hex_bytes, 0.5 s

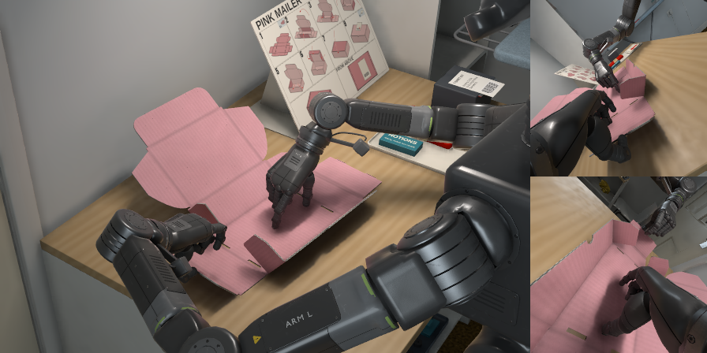R 56 1028 1275, -6 100 5, -66 0 -75, 56, tips 15 -3 125, 15 94 125, 6 43 74, -10 40 66, -21 39 59. L -104 985 1079, 20 95 24, -63 31 -71, 31, tips 16 -16 107, 15 -80 111, 6 -44 75, -10 -40 66, -22 -39 59. Base. Camera 1044, 0 59 81, 100 0 0

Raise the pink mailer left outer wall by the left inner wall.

7FF7F980180080080092580080080080282C8078008008008008008008008008007FE66B80A7F18137FDA487D386589F8047B58738008008008008008008008008008028007FC
